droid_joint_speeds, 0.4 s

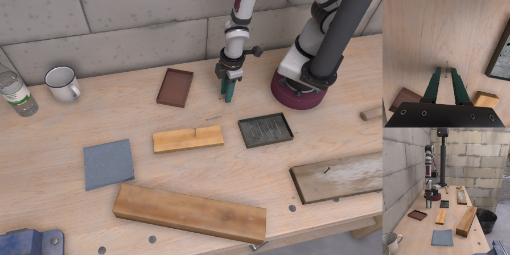R joints -41 31 143 1 7 -14, 179 158 895, 0 1 -100, -78 63 0, 26. Camera -50 730 1629, 29 -46 -84, -84 -54 1

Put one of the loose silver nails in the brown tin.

[0.00, 0.04, 0.00, 0.02, -0.04, 0.01, 1.00]
